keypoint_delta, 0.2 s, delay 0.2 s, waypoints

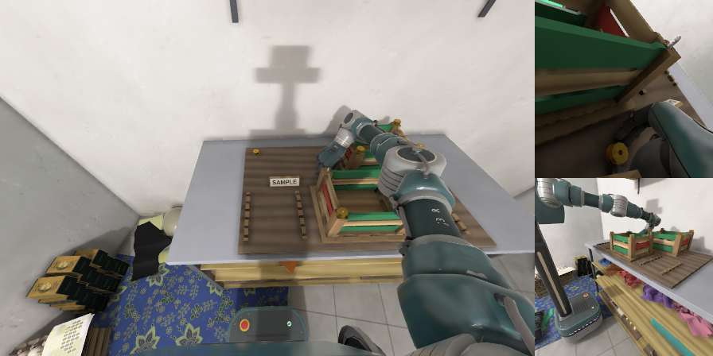R 237 562 481, 0 100 0, -80 0 -60, 31, tips 15 24 125, 24 71 126, 7 69 125, -10 40 66, -21 39 59. Base. Camera 1391, -1 77 64, 100 1 0

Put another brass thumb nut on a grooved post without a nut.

R501503500488500490514500510t500508500i500489499m500493500r500500498l500500500 B501500500
